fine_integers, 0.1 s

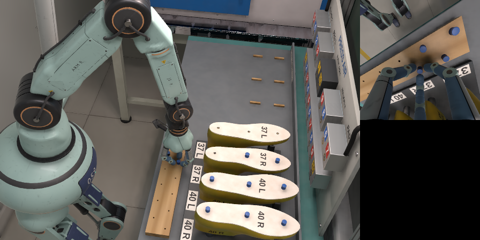R 338 95 47, 1 -1 -100, 87 50 0, 19, tips 0 -17 146, 15 9 146, -15 9 147. Base. Camera 473 -718 1137, -11 67 -74, 99 16 0
33757,9536,4713,15652,27158,-30,1889,0,-1737,14631,1503,889,14620,-1513,879,14651,0,0,0

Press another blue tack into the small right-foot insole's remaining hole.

33765,9534,4638,15638,27151,-11,1854,0,-1745,14631,1453,845,14617,-1527,877,14648,1,15,0
